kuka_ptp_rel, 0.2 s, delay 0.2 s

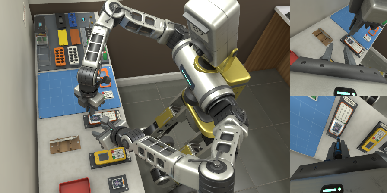R joints 111 20 -114 89 -69 75 26, 470 -73 113, 0 0 -100, -58 81 0, 16. L joints 120 41 -132 118 -93 13 -163, 461 42 139, 37 -67 -64, -88 -48 0, 34. Torso joints 350. Base. Camera 572 534 1006, -30 -54 -78, -93 34 12

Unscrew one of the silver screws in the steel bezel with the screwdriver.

R: PTP_REL {A1 1.67, A2 -0.74, A3 -2.28, A4 0.09, A5 2.04, A6 -1.70, A7 23.92}
R: GRIP(0.3)
